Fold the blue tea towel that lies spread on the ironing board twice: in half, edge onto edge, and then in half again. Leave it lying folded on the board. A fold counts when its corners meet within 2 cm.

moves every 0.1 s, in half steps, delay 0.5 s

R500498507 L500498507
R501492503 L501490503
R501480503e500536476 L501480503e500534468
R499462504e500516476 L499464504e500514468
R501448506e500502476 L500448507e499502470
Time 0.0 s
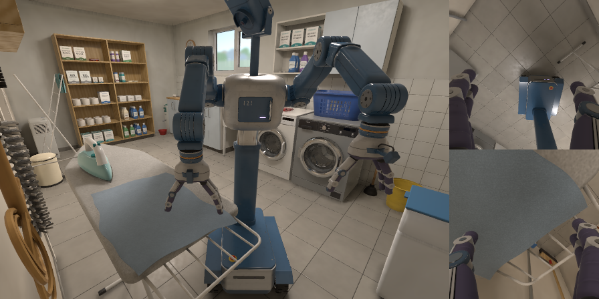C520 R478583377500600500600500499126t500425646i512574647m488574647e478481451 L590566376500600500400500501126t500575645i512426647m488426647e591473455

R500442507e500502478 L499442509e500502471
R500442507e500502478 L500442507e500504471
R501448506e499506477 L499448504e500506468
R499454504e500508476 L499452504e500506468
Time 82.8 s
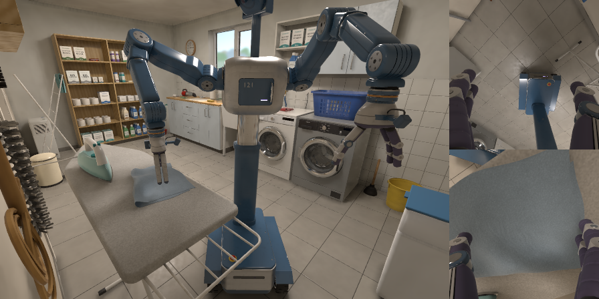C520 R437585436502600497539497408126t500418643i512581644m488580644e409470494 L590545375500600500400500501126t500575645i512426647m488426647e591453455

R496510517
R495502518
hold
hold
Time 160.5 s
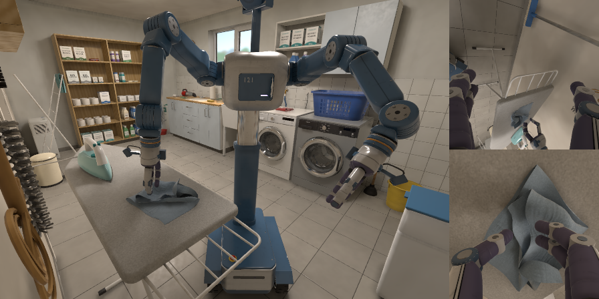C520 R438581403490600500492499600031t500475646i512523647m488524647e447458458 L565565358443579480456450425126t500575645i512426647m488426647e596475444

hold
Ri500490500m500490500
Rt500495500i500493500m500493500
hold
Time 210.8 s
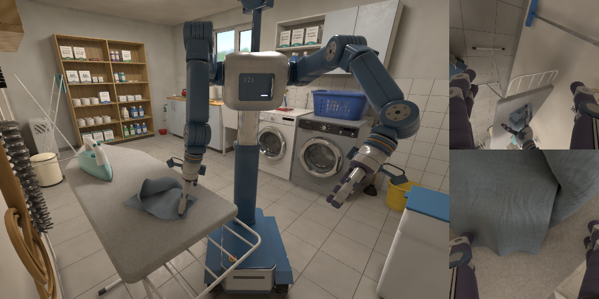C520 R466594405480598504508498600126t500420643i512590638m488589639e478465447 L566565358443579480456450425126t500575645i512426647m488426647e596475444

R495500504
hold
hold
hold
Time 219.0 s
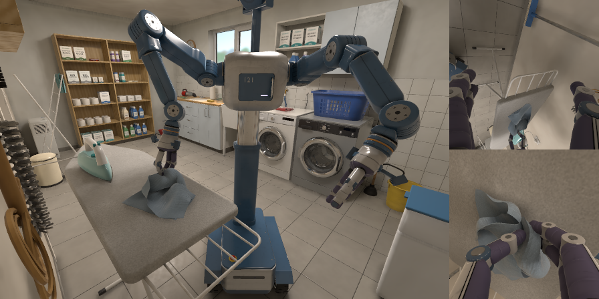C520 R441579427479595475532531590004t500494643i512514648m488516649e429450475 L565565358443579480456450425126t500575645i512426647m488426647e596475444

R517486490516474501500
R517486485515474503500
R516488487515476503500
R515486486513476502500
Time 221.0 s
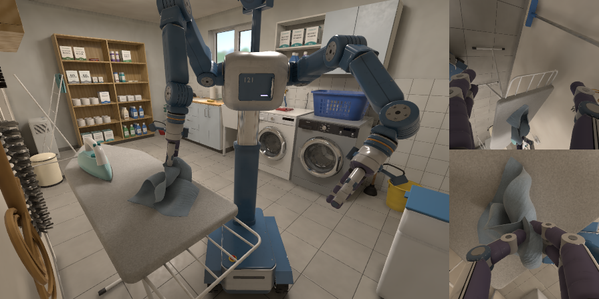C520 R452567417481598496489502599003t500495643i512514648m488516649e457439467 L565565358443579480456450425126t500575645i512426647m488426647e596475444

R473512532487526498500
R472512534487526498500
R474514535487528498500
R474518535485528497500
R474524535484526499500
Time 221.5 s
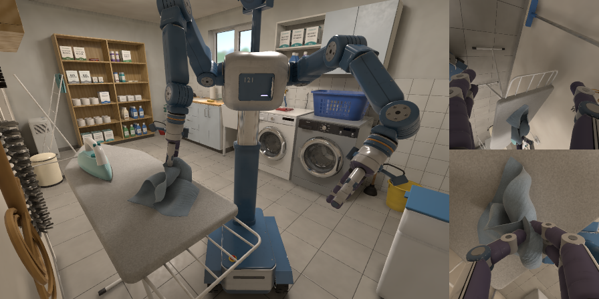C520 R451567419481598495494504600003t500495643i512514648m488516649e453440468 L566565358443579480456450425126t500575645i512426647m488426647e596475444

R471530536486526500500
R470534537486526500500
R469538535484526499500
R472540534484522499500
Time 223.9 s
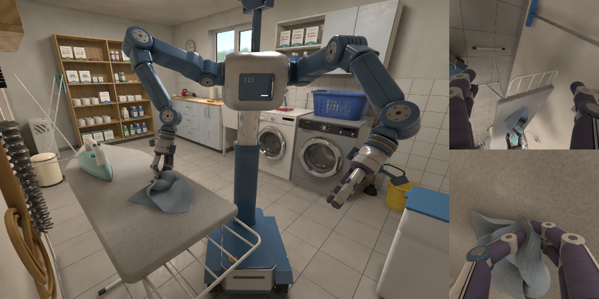C520 R434588435480595475538531587003t500495643i512514648m488516649e411467488 L566565358443579480456450425126t500575645i512426647m488426647e596475444

R467498524515482503500
R470498523515484503500
R478498521511490502500
hold
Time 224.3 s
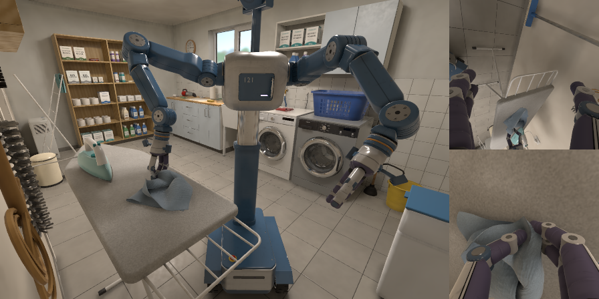C520 R430589437483597483526521594002t500495642i512514648m488515649e407470493 L566565358443579480456450425126t500575645i512426647m488426647e596475444

hold
hold
hold
hold
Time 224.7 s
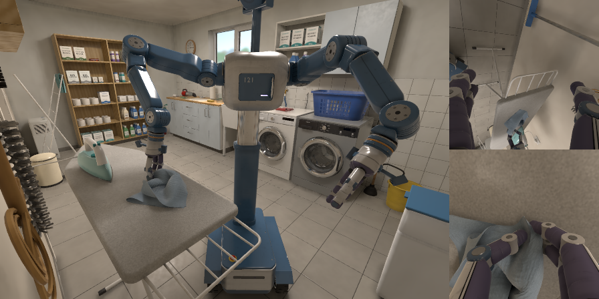C520 R425589439483598491514512598001t500496642i512514648m488515649e406471494 L566565358443579480456450425126t500575645i512426647m488426647e596475444

hold
hold
hold
Rt500484503i500507498m500507498
Ri500508499
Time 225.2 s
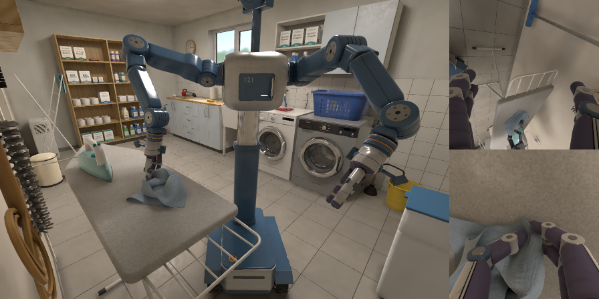C520 R425590439483598491513511598001t500496642i512514648m488515648e406471494 L566565358443579480456450425126t500575645i512426647m488426647e596475444

Rt500484503i500509500m500508499
Rt500491501i500512501m500512500
Ri500512501m500512501
Ri500512500m500512500
Ri500512499m500512499
Ri500511499m500510499
hold
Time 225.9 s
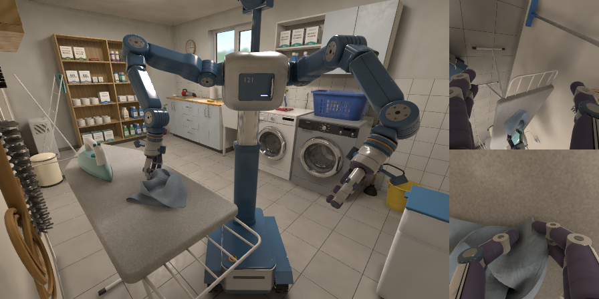C520 R425590439482598491513511598024t500481645i512521647m488522647e407471494 L565565358443579480456450425126t500575645i512426647m488426647e596475444

hold
hold
hold
R492468519504500501500
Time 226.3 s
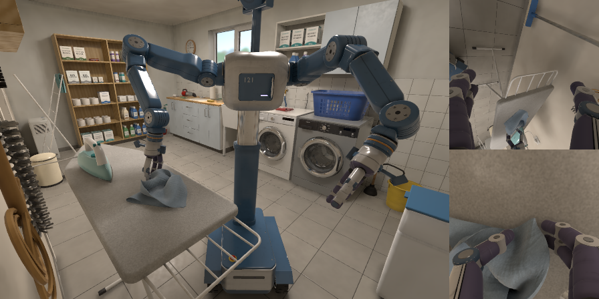C520 R425590439482598491513511598041t500478645i512535647m488536647e407471494 L566565358443579480456450425126t500575645i512426647m488426647e596475444

R491440523506500502500
R494426527508498503500
R496426534512494503500
R498428535515492503500
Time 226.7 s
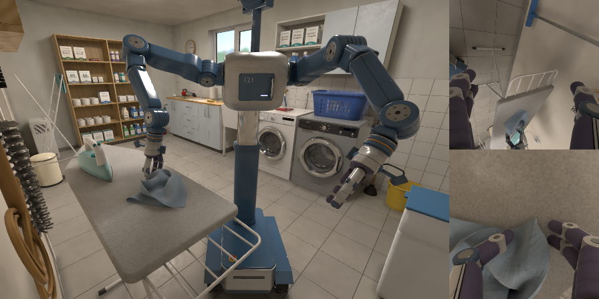C520 R425590439482598491513511598046t500477645i512540647m488540646e407471494 L566565358443579480456450425126t500575645i512426647m488426647e596475444

R499432533515492503500
R496454531511494502500
hold
R488494525
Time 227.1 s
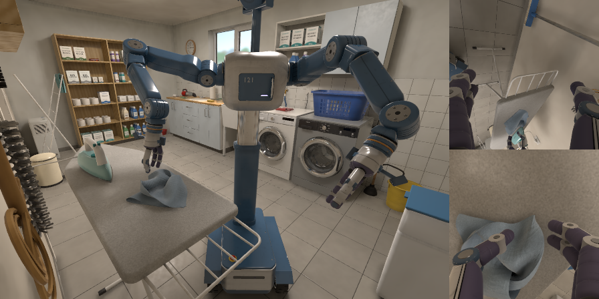C520 R426577440481598495511507599046t500477645i512541646m488540646e402473504 L565565358443579480456450425126t500575645i512426647m488426647e596475444

hold
R490498522t500494500i500494500m500494500
R496512524499504502500i500488500m500488500
R502530526497508505500i500488500m500488500
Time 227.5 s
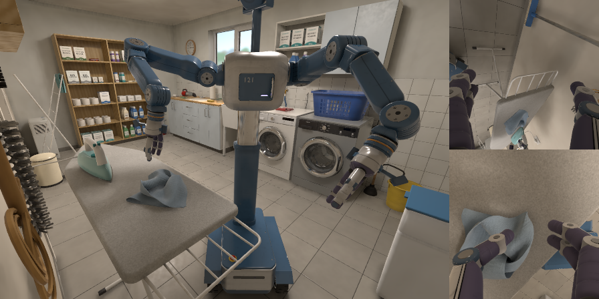C520 R427569442479598500506501600046t500477645i512541646m488541646e402471507 L566565358443579480456450425126t500575645i512426647m488426647e596475444

R506540526497510505500t500502499i500499500m500499500
R508542524497508505500t500499500i500496500m500497500
R504540522493506503500t500503499i500497499m500497499
R499536519492502502500t500507498i500492499m500492499
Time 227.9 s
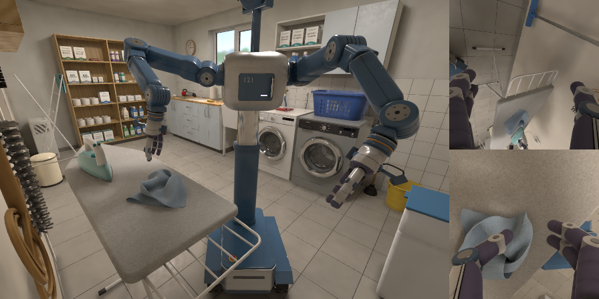C520 R427570442479598500507501600046t500474645i512536647m488536646e403470505 L565565358443579480456450425126t500575645i512426647m488426647e596475444

R496532517490502500500t500500501i500499500m500499500
R494528515492500502500t500496501i500500501m500500501
R494524513492500502500
R495520511493500500500
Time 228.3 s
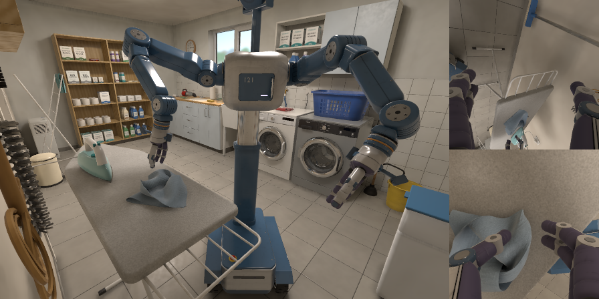C520 R430579444475597498513506599040t500473645i512530647m488530646e409464494 L566565358443579480456450425126t500575645i512426647m488426647e596475444

R495510511
hold
hold
hold
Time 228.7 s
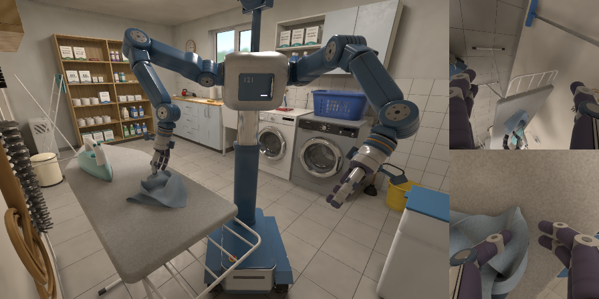C520 R431586444474596491513513598039t500472645i512528647m488528647e410466489 L565565358443579480456450425126t500575645i512426647m488426647e596475444

hold
hold
hold
R491496513
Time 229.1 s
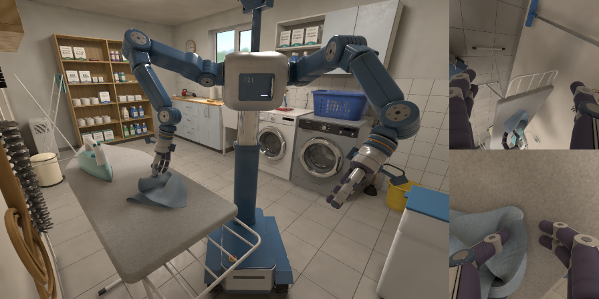C520 R431588444475596489513514598040t500471645i512528647m488528647e410467488 L565565358443579480456450425126t500575645i512426647m488426647e596475444

hold
Rt500504500i500495500m500495500
R501488513500508500500t500505500
R512482511499516497500i500495500m500495500
R520490506499522494500t500504499i500496499m500496499
R519504504499524494500t500501500i500499500m500499500
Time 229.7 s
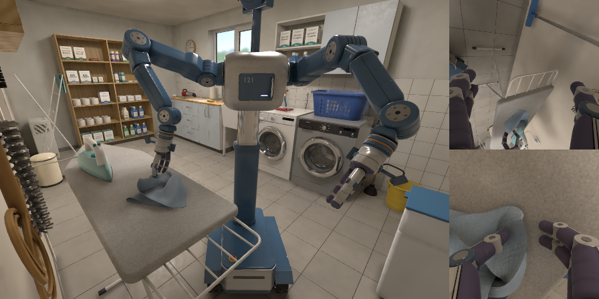C520 R431588444475596489513514598040t500471645i512528647m488528647e410467489 L566565358443579480456450425126t500575645i512426647m488426647e596475444

R509508504501516496500
R503504507
R495500511
R493498514502502501500
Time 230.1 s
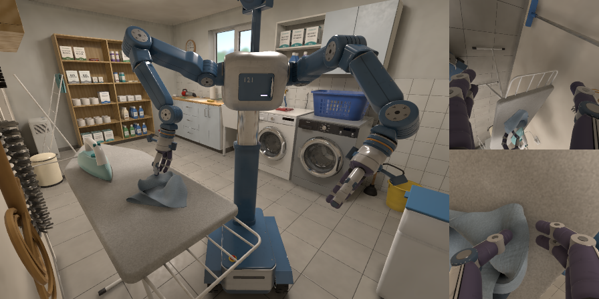C520 R434586444476597491522515596030t500476645i512523647m488523647e414463485 L565565358443579480456450425126t500575645i512426647m488426647e596475444

hold
hold
hold
hold
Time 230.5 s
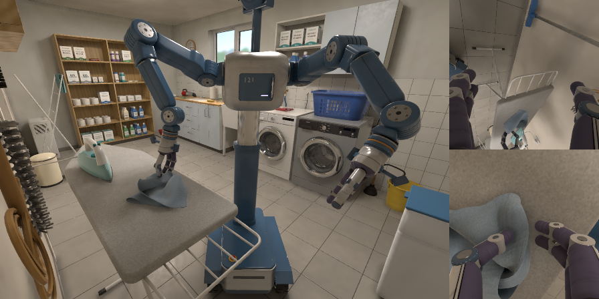C520 R437588443477597492529515594030t500476645i512523647m488523647e419460479 L566565358443579480456450425126t500575645i512426647m488426647e596475444

Rt500511501i500491501m500491501
Rt500516498
Rt500516497i500490500m500491500
Rt500516495i500492499m500492499
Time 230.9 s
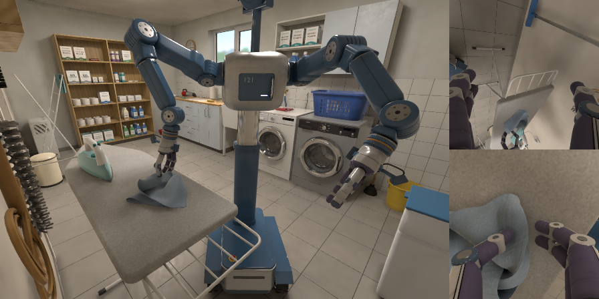C520 R437588443476597493530515594030t500476645i512523647m488523647e420460478 L566565358443579480456450425126t500575645i512426647m488426647e596475444

hold
hold
hold
hold
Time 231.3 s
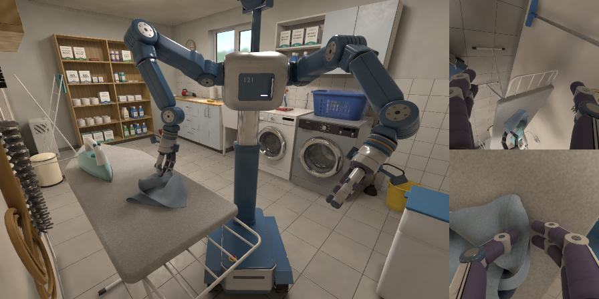C520 R436588443476597492530515594009t500489644i512515648m488515648e420460478 L565565358443579480456450425126t500575645i512426647m488426647e596475444

hold
hold
hold
hold
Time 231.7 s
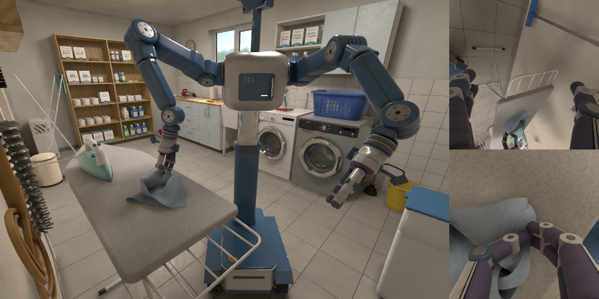C520 R436588443476597493530515594000t500498642i512510647m488512647e420460478 L566565358443579480456450425126t500575645i512426647m488426647e596475444

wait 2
R496484509503496499500
R497470508506492499500
R498464506508490498500
R500464507511490498500
R500464507511488498500
R499466504509488497500
R497478508
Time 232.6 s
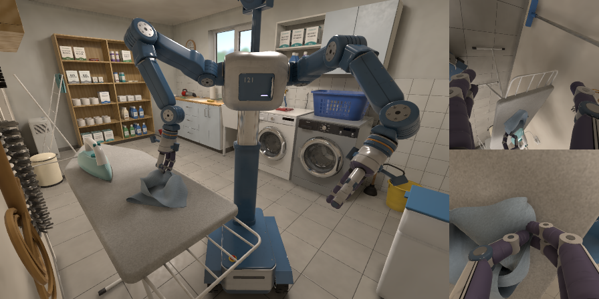C520 R437585442477597493527513595000t500499641i512510647m488512647e419459480 L566565358443579480456450425126t500575645i512426647m488426647e596475444

R495492511503498499500
R493498514
R493498514502500501500
R494498513
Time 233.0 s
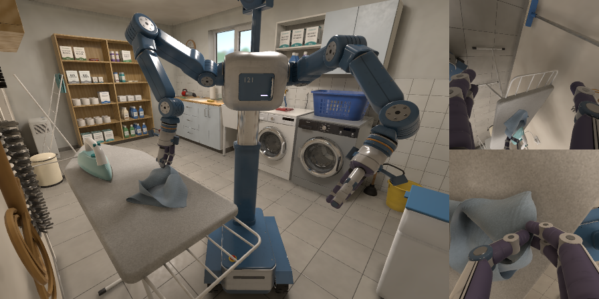C520 R438578441479598498519506598000t500499641i512510647m488512647e420454483 L566565358443579480456450425126t500575645i512426647m488426647e596475444

hold
hold
hold
hold
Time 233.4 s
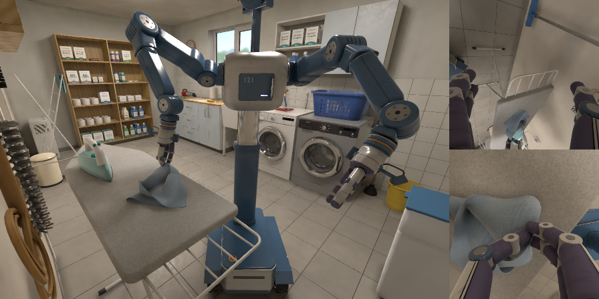C520 R438577441480598498518506598000t500499641i512510647m488512647e420454484 L565565358443579480456450425126t500575645i512426647m488426647e596475444

hold
hold
hold
hold
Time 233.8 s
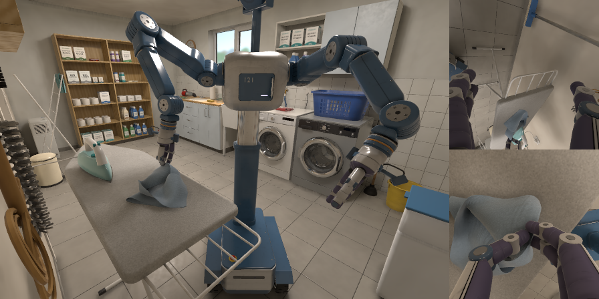C520 R438577441479598498518506598000t500499641i512510647m488512647e420454483 L566565358443579480456450425126t500575645i512426647m488426647e596475444

hold
R498492506504486501500
R504484498509470501500
R507480493510464500500
R510482492510464500500
R509484494510464500500
R506484495509462501500
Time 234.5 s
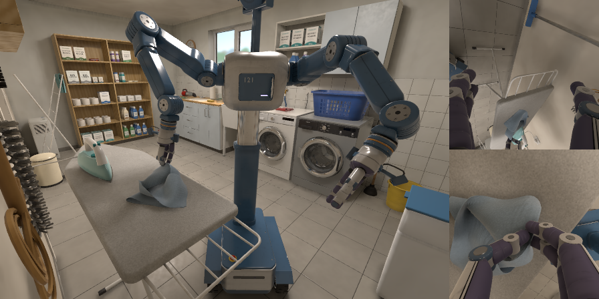C520 R438577441479598498517506598000t500499641i512510647m488512647e421453483 L566565358443579480456450425126t500575645i512426647m488426647e596475444

R506484492507462500500
R506486492507464500500
R506488492508464498500
R506492492507464500500
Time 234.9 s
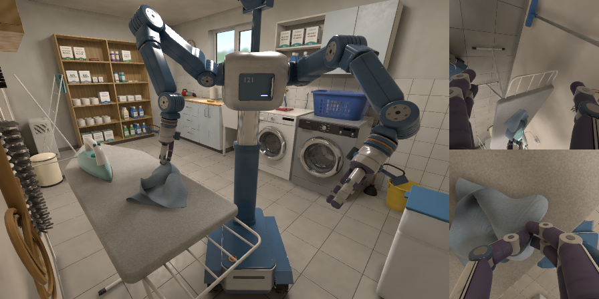C520 R441574437479598499492499600000t500499641i512510647m488512647e429447478 L566565358443579480456450425126t500575645i512426647m488426647e596475444

R507492490507464500500
R507492490507462500500
R505492489507462500500
R505494489507464500500
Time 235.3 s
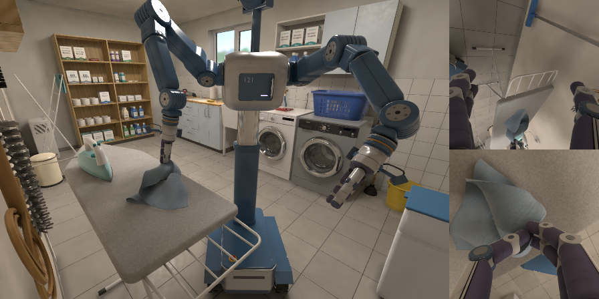C520 R443571433480598499466494594000t500499641i512510647m488512647e436443476 L565565358443579480456450425126t500575645i512426647m488426647e596475444

R505494489507464500500
R505496486506464502500
R505500486506462502500
R506502485509462501500
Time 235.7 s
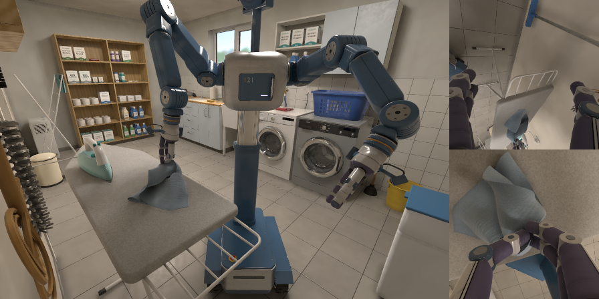C520 R445570429480598499442489581000t500499641i512510647m488512647e442441473 L566565358443579480456450425126t500575645i512426647m488426647e596475444

R505502482509464501500
R505504482509464501500
R505504482508464503500
R505504482506464502500
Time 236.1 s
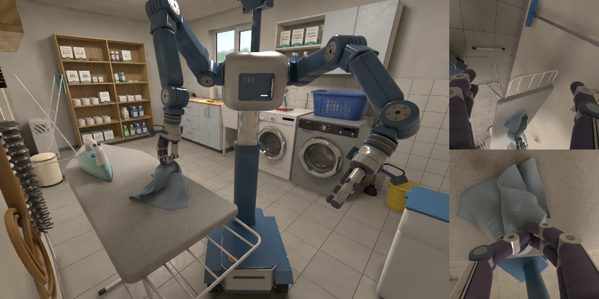C520 R447569424480598498423485562000t500499641i512510647m488512647e448440469 L565565358443579480456450425126t500575645i512426647m488426647e596475444

R502502489504476501500
R499500502
hold
hold
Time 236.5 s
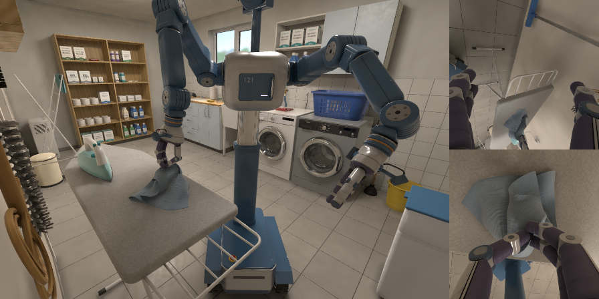C520 R449570419480598499410482539000t500499641i512510647m488512647e455442465 L566565358443579480456450425126t500575645i512426647m488426647e596475444

hold
hold
R498510496501494503500
R498520484502488504500
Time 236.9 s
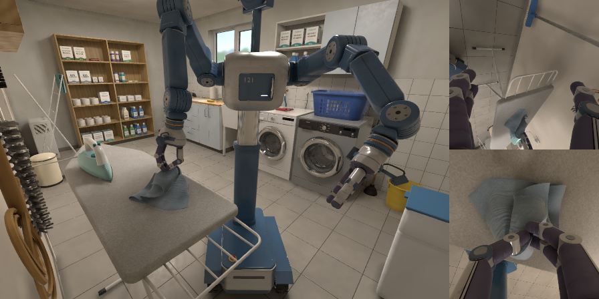C520 R450570416479598499405480526000t500499641i512510647m488512647e457442464 L566565358443579480456450425126t500575645i512426647m488426647e596475444

R502526479505486503500
R503526478505486503500
R502528479502486504500
R501528481502486504500
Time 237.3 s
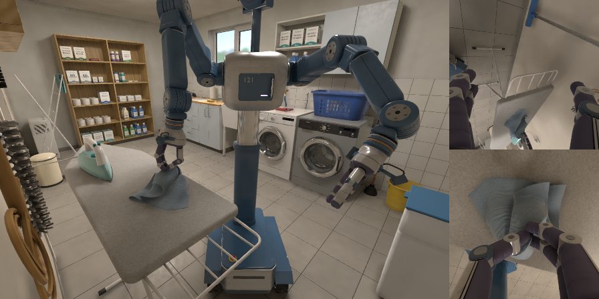C520 R450570416479598499405480526000t500499641i512510647m488512647e458443463 L566565358443579480456450425126t500575645i512426647m488426647e596475444

R501530484503488502500
R500530486503490502500
R500532486502490504500
R502530487502490504500
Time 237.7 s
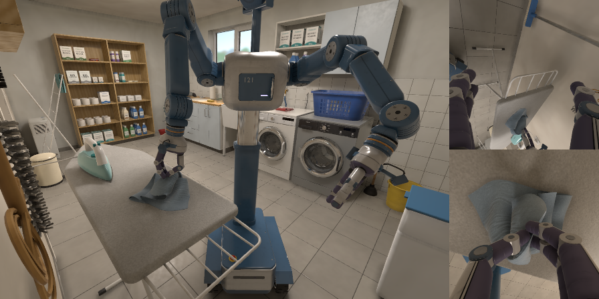C520 R451576411477597500404478515000t500499641i512510647m488512647e463449457 L566565358443579480456450425126t500575645i512426647m488426647e596475444

R500518493
hold
hold
R497498508
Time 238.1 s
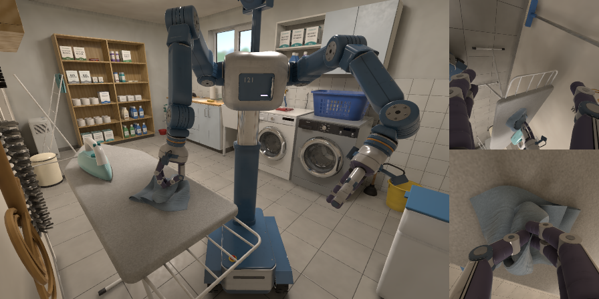C520 R452583406476597501403476506000t500499641i512510647m488512647e466456452 L566565358443579480456450425126t500575645i512426647m488426647e596475444

hold
hold
Rt500492504i500509499m500508499
Rt500485503i500508499
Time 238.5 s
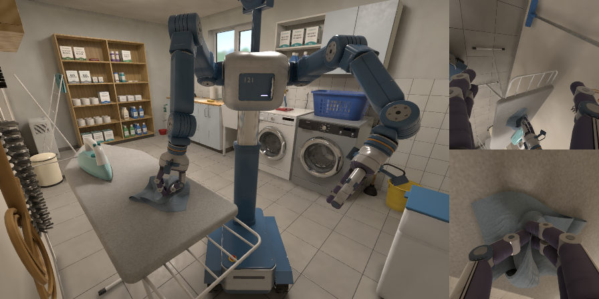C520 R452586404475597501403475502000t500499641i512510647m488512647e467459451 L566565358443579480456450425126t500575645i512426647m488426647e596475444

Rt500485503i500508499m500508499
Rt500486501i500511500m500511500
Rt500485501i500512500m500511500
Rt500485501i500511501
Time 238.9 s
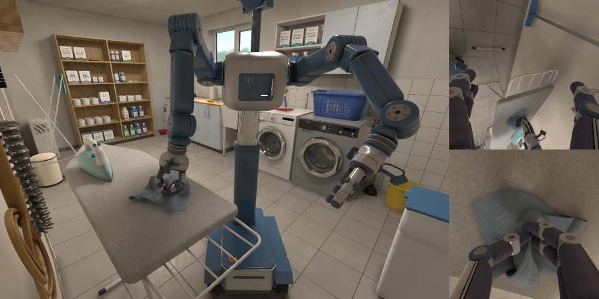C520 R452586404475597501403475502000t500499641i512510647m488512647e467459451 L566565358443579480456450425126t500575645i512426647m488426647e596475444

hold
hold
Ri500501500
hold
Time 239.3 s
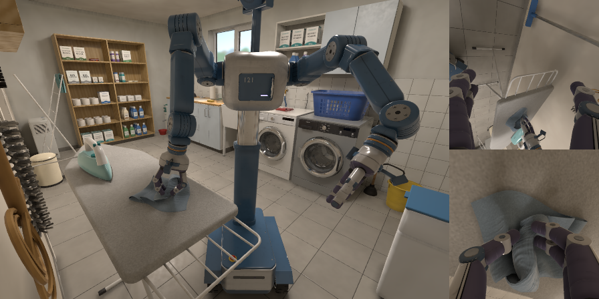C520 R452586404475597501403475503022t500482645i512521646m488522646e467459451 L566565358443579480456450425126t500575645i512426647m488426647e596475444

hold
hold
R495468507500500500500
R492440509499502497500
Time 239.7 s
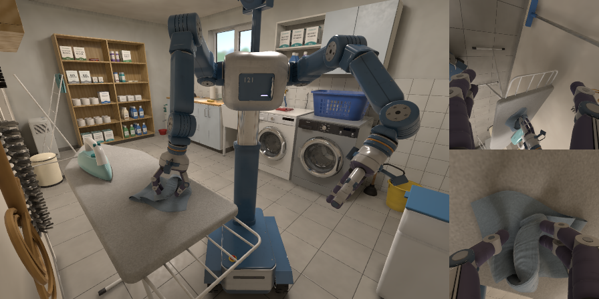C520 R452586404475597501403475503043t500470645i512529647m488529646e467459451 L566565358443579480456450425126t500575645i512426647m488426647e596475444

R485426514499504494500
R475428522499506494500
R469432525498508496500
R469440525498510496500
R479462517
R489482509
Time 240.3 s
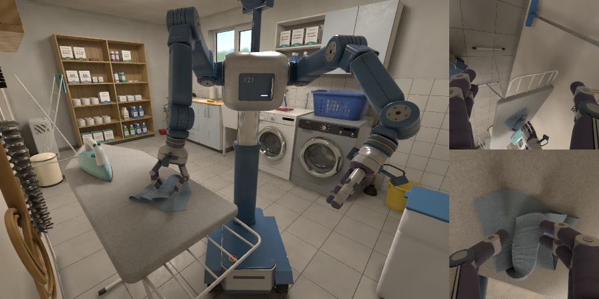C520 R451577405477597500403477504043t500469645i512529647m488529646e464452455 L566565358443579480456450425126t500575645i512426647m488426647e596475444

hold
hold
R492504509497514501500
R485508511493528500500
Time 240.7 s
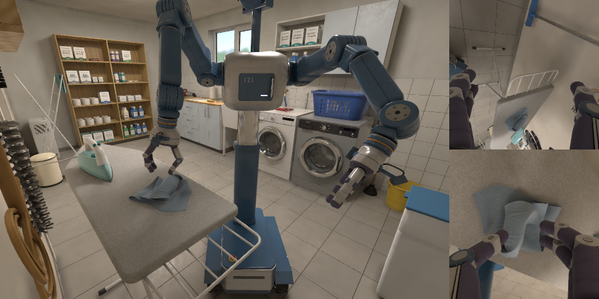C520 R446565408481598500402481509043t500469645i512529647m488529646e455443464 L565565358443579480456450425126t500575645i512426647m488426647e596475444

R484510513491536499500
R485508511493536500500
R485508511493536500500
R485508511493536500500
